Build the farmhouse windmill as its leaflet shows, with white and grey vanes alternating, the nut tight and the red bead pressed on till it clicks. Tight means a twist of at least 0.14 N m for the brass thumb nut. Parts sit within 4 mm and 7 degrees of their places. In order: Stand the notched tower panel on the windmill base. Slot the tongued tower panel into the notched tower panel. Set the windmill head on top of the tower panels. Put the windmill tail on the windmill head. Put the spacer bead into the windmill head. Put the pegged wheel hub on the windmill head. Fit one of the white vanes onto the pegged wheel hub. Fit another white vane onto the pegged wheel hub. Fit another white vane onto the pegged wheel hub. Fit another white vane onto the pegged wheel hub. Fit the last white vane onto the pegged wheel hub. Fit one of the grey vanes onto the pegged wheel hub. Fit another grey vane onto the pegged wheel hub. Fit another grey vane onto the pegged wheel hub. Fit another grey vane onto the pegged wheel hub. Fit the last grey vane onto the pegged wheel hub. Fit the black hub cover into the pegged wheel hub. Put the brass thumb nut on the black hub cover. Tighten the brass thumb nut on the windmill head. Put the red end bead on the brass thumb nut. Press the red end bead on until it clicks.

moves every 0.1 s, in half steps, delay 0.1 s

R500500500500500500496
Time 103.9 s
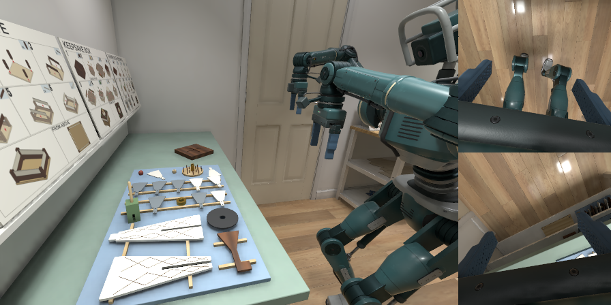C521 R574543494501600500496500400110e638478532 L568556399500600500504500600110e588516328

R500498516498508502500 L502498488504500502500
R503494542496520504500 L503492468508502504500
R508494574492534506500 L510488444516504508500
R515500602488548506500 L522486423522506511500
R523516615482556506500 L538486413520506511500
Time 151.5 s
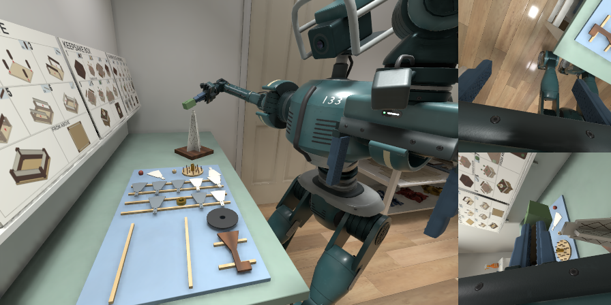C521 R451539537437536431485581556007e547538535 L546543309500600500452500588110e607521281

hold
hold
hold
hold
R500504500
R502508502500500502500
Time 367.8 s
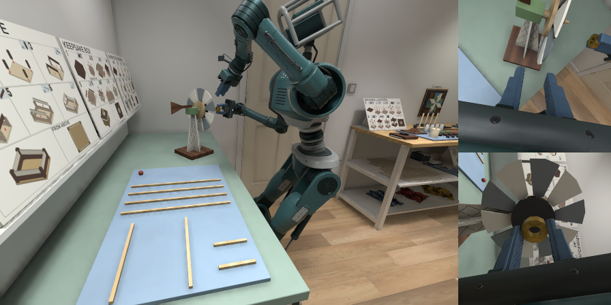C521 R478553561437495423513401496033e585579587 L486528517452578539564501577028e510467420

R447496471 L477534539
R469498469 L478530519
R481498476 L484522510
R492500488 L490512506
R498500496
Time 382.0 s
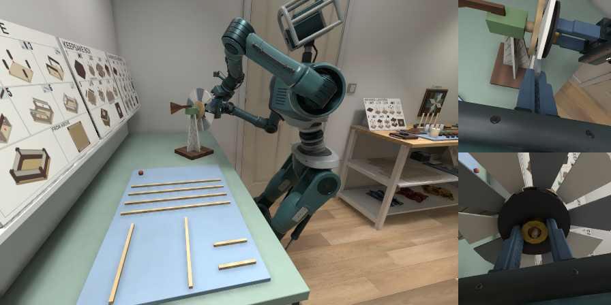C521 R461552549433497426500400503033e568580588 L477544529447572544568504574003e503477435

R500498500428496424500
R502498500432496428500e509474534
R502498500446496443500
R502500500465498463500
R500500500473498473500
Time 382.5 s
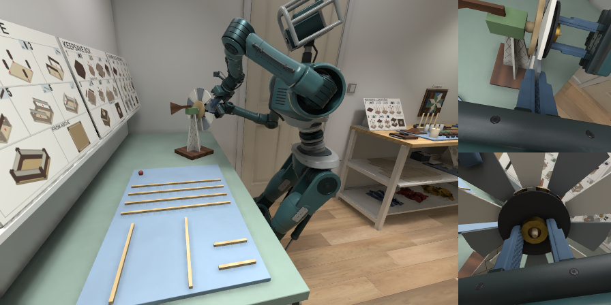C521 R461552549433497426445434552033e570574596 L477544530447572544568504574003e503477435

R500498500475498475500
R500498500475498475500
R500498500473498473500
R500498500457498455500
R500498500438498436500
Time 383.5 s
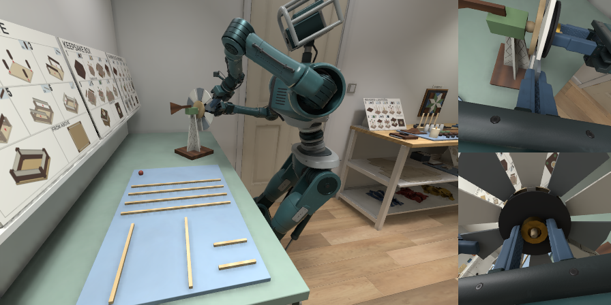C521 R461552548433497426438557554033e570562607 L476544530447572544567504574003e503477435

R500500500449498445500
R500500500469500467500
hold
hold
R498498502500500500510
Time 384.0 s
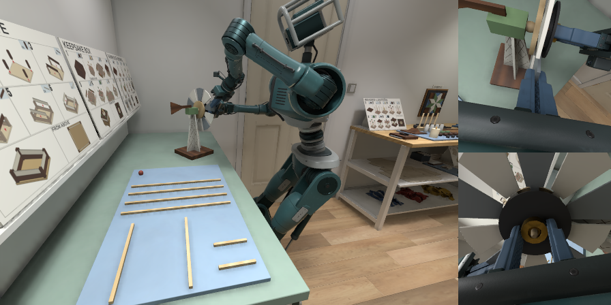C521 R461552548433497426462587531033e570556611 L476544530447572544567504574003e503477435

R498498502500500500509
R500500500
hold
R500500498502500504500
R500500500521500523500
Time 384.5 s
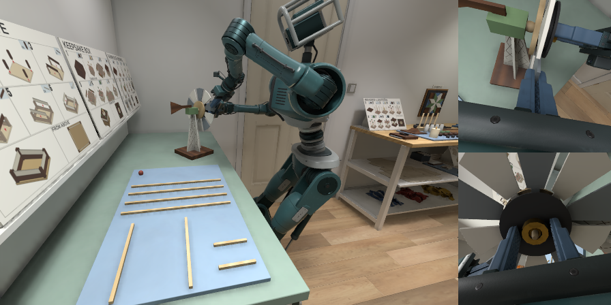C521 R461552548433497426462587532042e570556611 L477544530447572544567504574003e503477435

R500500500543502545500
R500500500558504562500
R500500500568504574500e503536474
R500502500572504578500
R500500500574504578500
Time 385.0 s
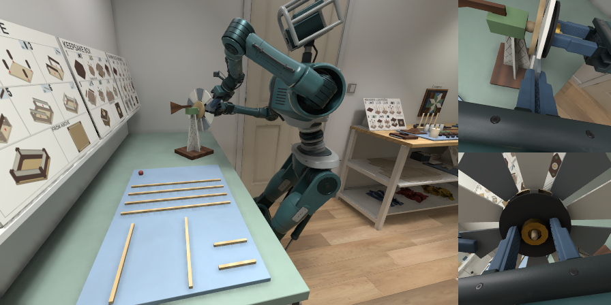C521 R461552548433497426430535562042e570563606 L477544530447572544567504574003e503477435

R500500500574504578500
R500500498574504580500
R500500498572504578500
R500500500574504578500
R500500500574504578500
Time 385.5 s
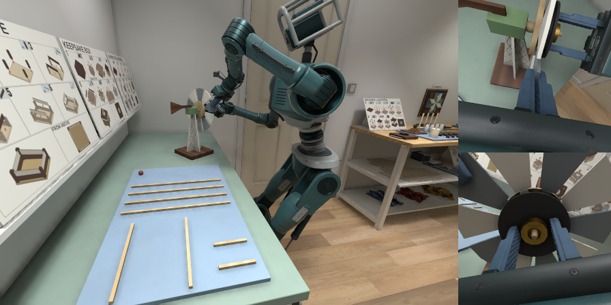C521 R461552548433497426442440555042e570573597 L477544530447572544567504574003e503477435

R500500500574504580500
R500500500574504578500
R500500500574504578500
R500500498574502578500e493514480
R500500500574504578500
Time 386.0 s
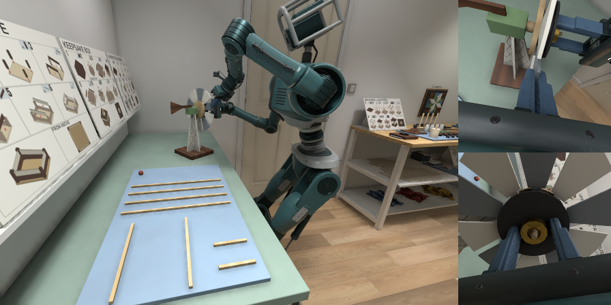C521 R461552548433497426508400497042e568580588 L477544530447572544567504574003e503477435

R500500500572504578500
R500500500574504580500
R500500500574504578500
R500500500574504578500
R500498500572504578500
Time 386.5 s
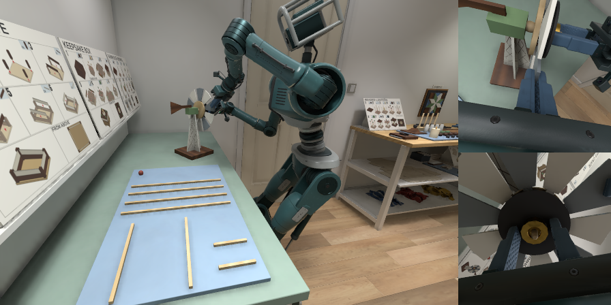C521 R461552548433497426562444446042e566583582 L477544530447572544567504574003e503477435

R500500500572504578500
R500500498574504578500
R500500500574504578500
R500500500574504580500
R500500500572504580500
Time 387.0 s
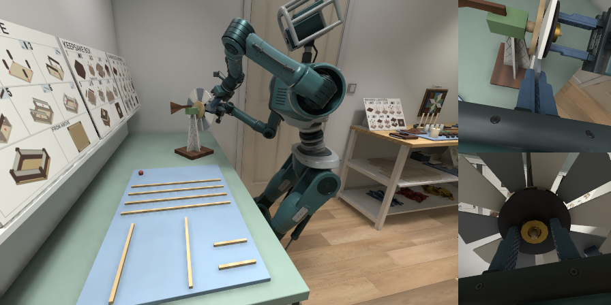C521 R461552548433497426564548440042e564585577 L477544529447572544567504574003e503477435

R500500500574504578500
R500500500572504578500
R500500500564504570500
R500500500552504557500
R500500500531502533500
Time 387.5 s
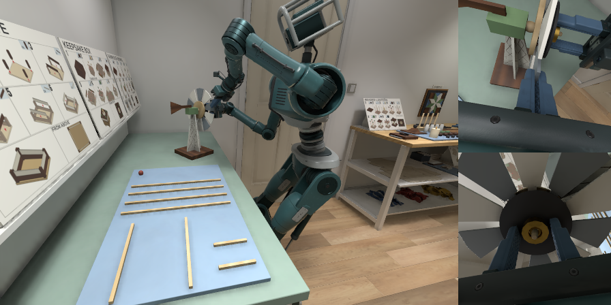C521 R461552548433497426513598484042e563587574 L477544530447572544567504574003e503477435

hold
R500500500
R500500500500500498460
R500500500500500500460
R500500500500500500462
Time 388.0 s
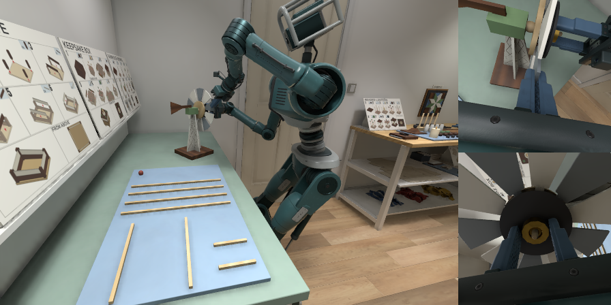C521 R461552549433497426499600498034e563587573 L477544530447572544567504574003e503477435

hold
hold
hold
R500498500479498479500
R500498498457498455500
R500500498440498438500
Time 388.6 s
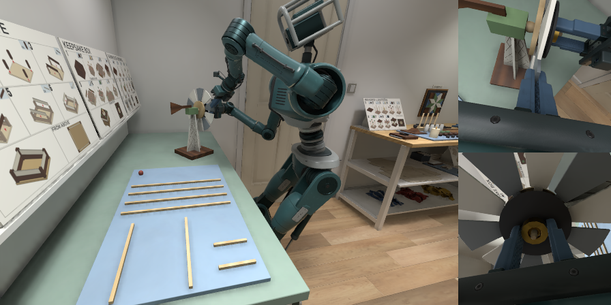C521 R461552548433497426505600492033e563587574 L476544530447572544567504574003e503477435

R500500500432496428500
R500498500430494424500
R500498500428496422500
R500500500428496422500
R500500500428496424500
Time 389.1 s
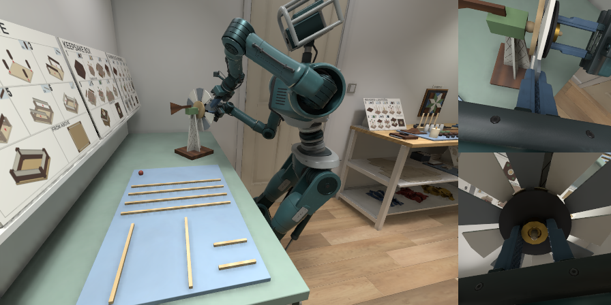C521 R461552548433497426561556443033e564586577 L477544530447572544567504574003e503477435

R500500500428496424500
R500500500428496422500
R502498500428496422500
R500500500426496424500
R500500500426496424500
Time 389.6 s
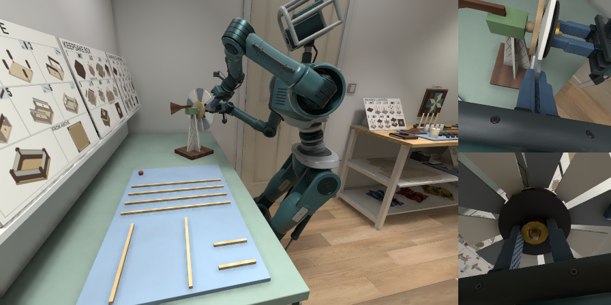C521 R461552548433498426569463438033e566584581 L477544530447572544567504574003e503477435

R500498500426494422500
R500498500428494422500e507482530
R500498500432496426500
R502500500449498445500
R502500500465498463500
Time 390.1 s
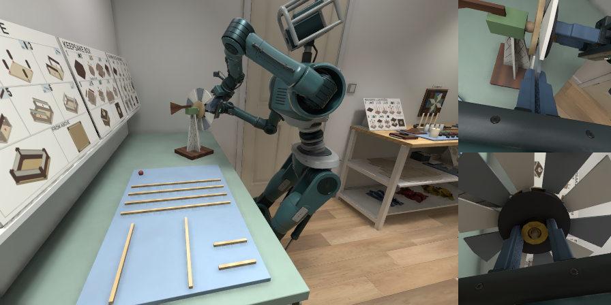C521 R461552548433498426518402487033e567580587 L477544530447572544567504574003e503477435

R500500500473498473500
R500498500475498475500
R500498500475498475500
R500498500473498473500
R500500500457498455500
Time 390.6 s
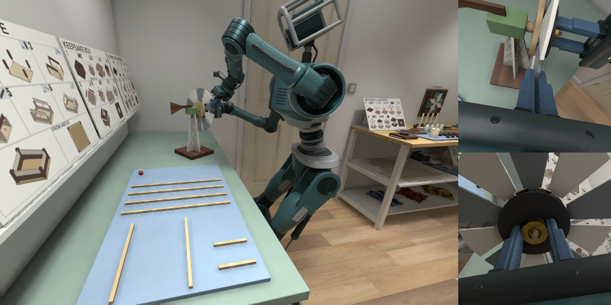C521 R461552548433498426488402514033e568579590 L477544530447572544567504574003e503477435

R500500500438498434500
R500500500428496424500
R500498500428496424500
R500500500428496424500
R500498500428498424500
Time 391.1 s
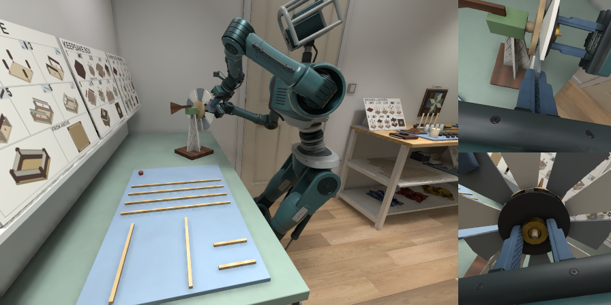C521 R461552548433497425444436553033e569574595 L476544530447572544567504574003e503477435

R500500500428498424500
R500498500428496422500e503460538
R500498500428496422500
R500500500430496424500
R500500500436498434500
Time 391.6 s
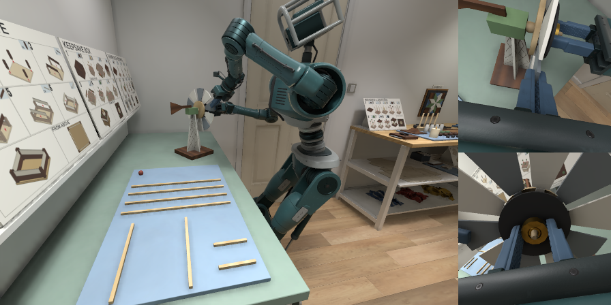C521 R461552548433498426430537561033e570565605 L476544530447572544567504574003e503477435

R500500502449498445500
R500500500471498469500
R498500500490500488500
hold
hold
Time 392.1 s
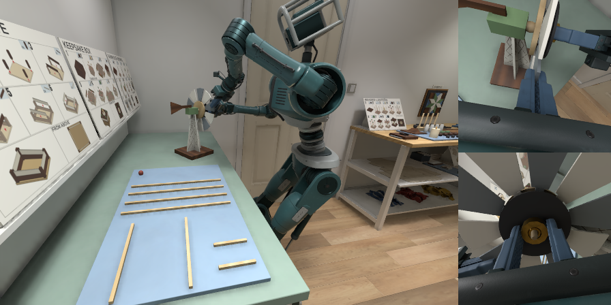C521 R461552548433497426454580538033e570559609 L476544530447572544567504574003e503477435

hold
hold
R500500500500500500510
R500500500500500500509
hold
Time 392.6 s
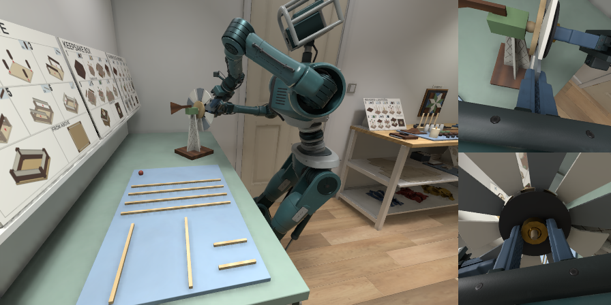C521 R461552548433497426454580538033e570559609 L476544530447572544567504574003e503477435

hold
hold
R500498500512502514500
R500498500533502537500
R500500498554502557500 L500498500502500500500
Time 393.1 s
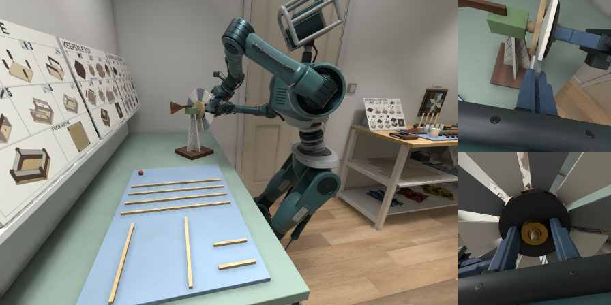C521 R461552548433497426453579539042e570560608 L477544529447572544567504574003e503477435

R500502500566504570500
R500500500572504578500
R500500500574504578500e499534470
R500500500574504578500
R500500498572504578500
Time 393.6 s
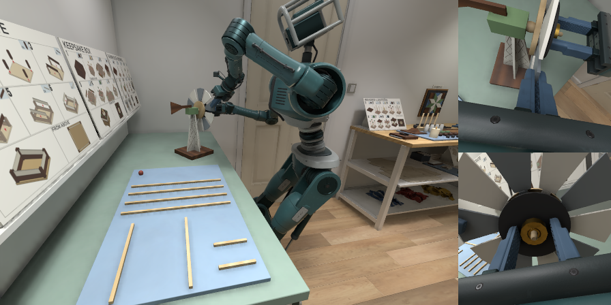C521 R461552548433497426426501567042e570569601 L477544529447572544567504574003e503477435

R500500500572504578500
R500500500574504578500
R500500500574504578500
R500500498574504580500
R500500500574504578500
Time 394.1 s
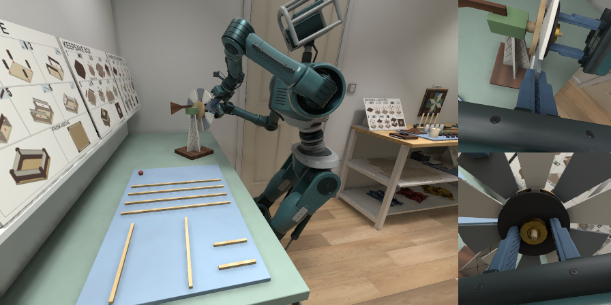C521 R461552548433497426460417539042e569577592 L477544529447572544567504574003e503477435

R500500500574504578500
R500498500574504578500
R500500498574502578500
R500500500574502578500
R500500500572504580500
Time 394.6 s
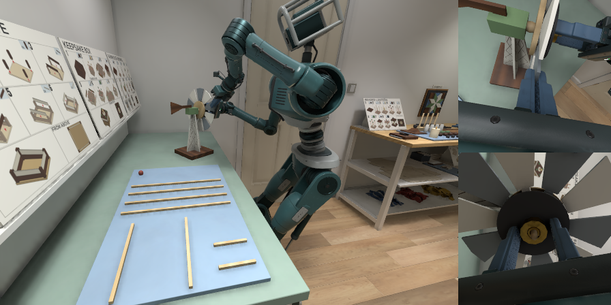C521 R461552548433497426531408475042e567582584 L477544529447572544567504574003e503477435

R500500500572504580500
R500500500574504578500
R500500500574504578500
R500500498574504580500
R500500500574504580500
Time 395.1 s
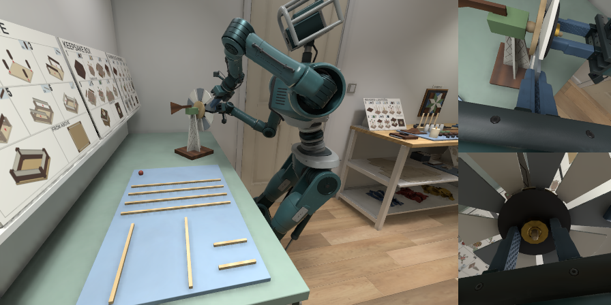C521 R461552548433497426574484435042e565585579 L477544529447572544567504574003e503477435

R500500500574504578500
R500500500572504578500
R500500498572504580500
R500500500574506580500
R500500500574506578500
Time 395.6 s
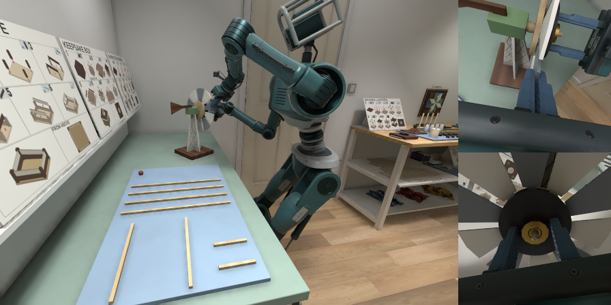C521 R461552548433497425548574454042e563586575 L477544529447572544567504574003e503477435

R500500500568504572500
R500500500558502562500
R500500500541502545500
hold
R500500500504500504500
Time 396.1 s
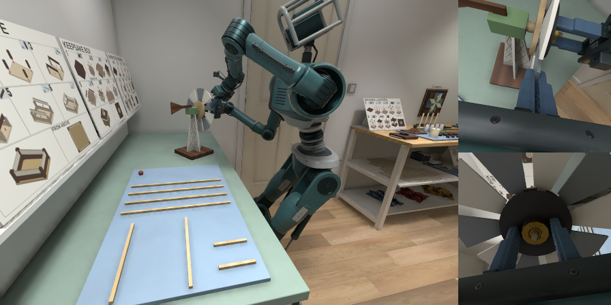C521 R461552548433497426494600501042e562587573 L477544529447572544567504574003e503477435

R500500500500500500460
R500500500500500500460
R500500500500500500461
L500500500
hold
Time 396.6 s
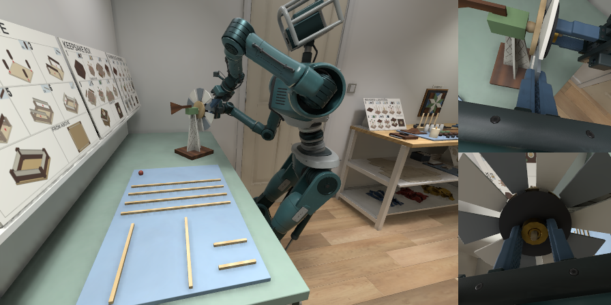C521 R461552548433497426489599506033e562587573 L477544529447572544567504574003e503477435

hold
R500498498479498479500
R500498498457498453500
R502498498440498436500
R502500500432496428500
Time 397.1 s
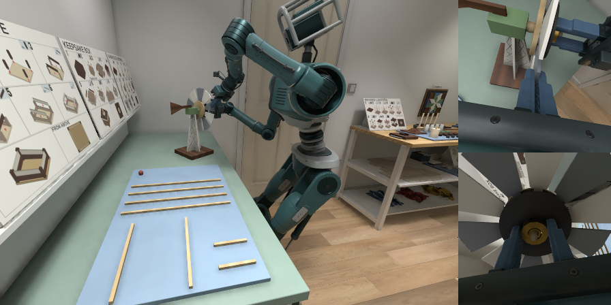C521 R461552548433498426506599491033e563587573 L476544529447572544567504574003e503477435

R500500500428496426500
R500500500428496424500
R500498500428496422500
R500498500430496426500
R500500500500500500500 L500500500
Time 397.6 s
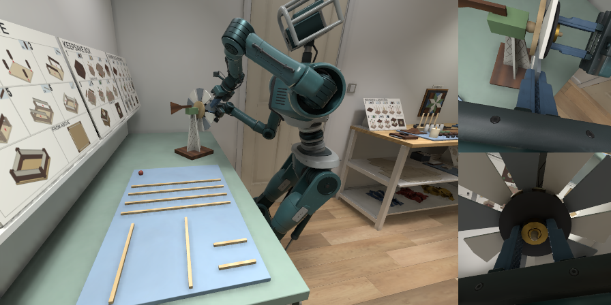C521 R461552548433497426560557444033e564586576 L476544529447572544567504574003e503477435

hold
hold
hold
hold
hold
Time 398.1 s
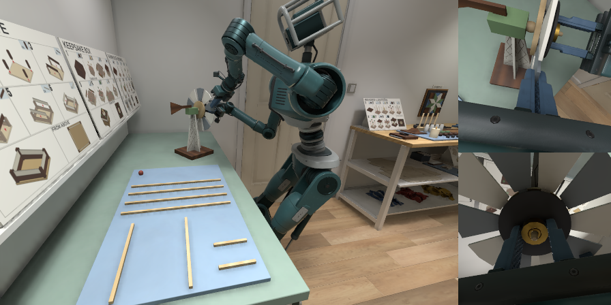C521 R461552548433498426564549441033e564586576 L476544529447572544567504574003e503477435

hold
R500500500496500496500
R500500500492500490500
R500500500490500488500
R500500500490500488500
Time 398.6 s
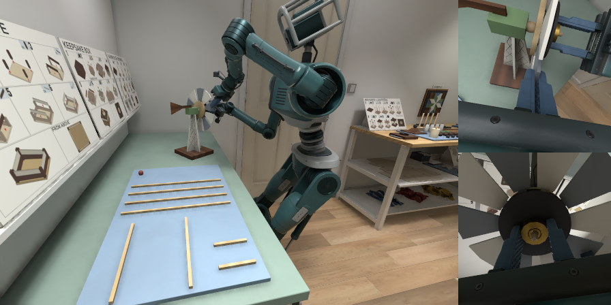C521 R461552548433498426565545439033e564586576 L476544529447572544567504574003e503477435

R500500500492500492500
hold
hold
R500500500494500492500
R500500500486498484500
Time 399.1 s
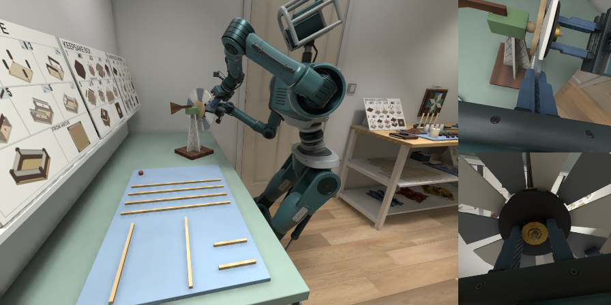C521 R461552548433497426567538437033e564586576 L476544529447572544567504574003e503477435

R500500500481498480500
R500500500481500480500
R500500500490500488500
hold
hold
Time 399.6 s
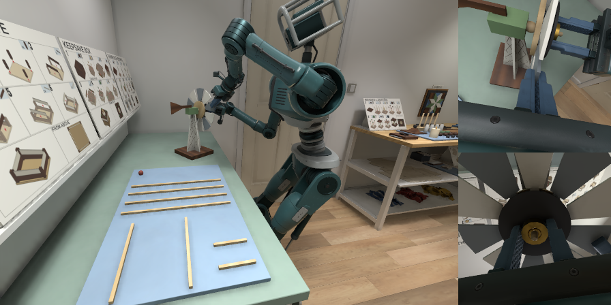C521 R461553548433498426572520434033e565585577 L477544529447572544567504574003e503477435

hold
R500500500479498477500
R500500500455498453500
R500500500438498436500
R500500500434496430500
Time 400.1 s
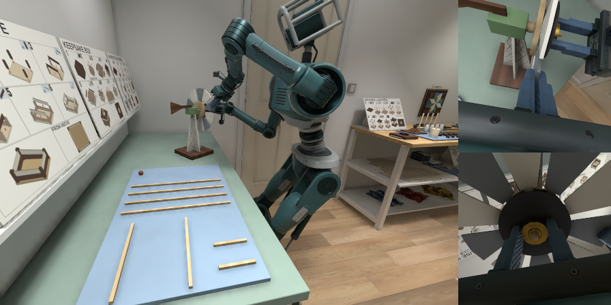C521 R461552548433498426574504433033e565585578 L476544529447572544567504574003e503477435

R500500500446496443500
R500500500465498461500
R500500500475500471500
R500500500475500473500
R500500500475498475500
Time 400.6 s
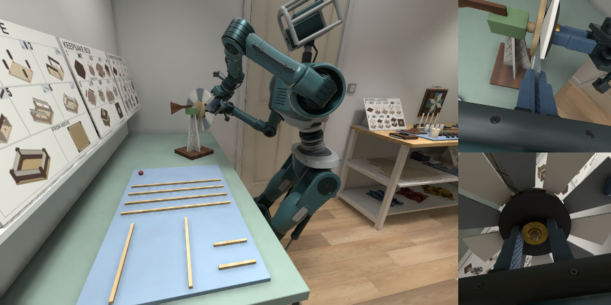C521 R461552548433498426561442446033e566584581 L476544529447572544567504574003e503477435

R498500500473498471500
R498500500457498453500
R500500500436498434500
R500500500428498424500
R500500500527500527500 L500500500500500500500
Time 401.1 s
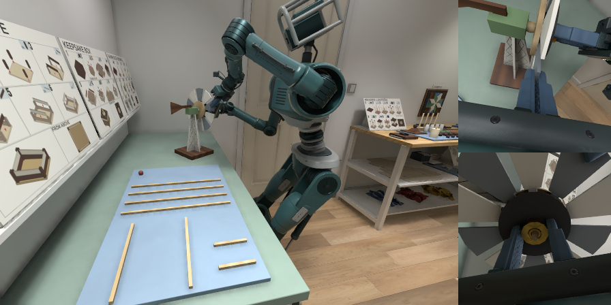C521 R461553548433497426529407477033e567583583 L476544529447572544567504574003e503477435

hold
hold
hold
hold
hold
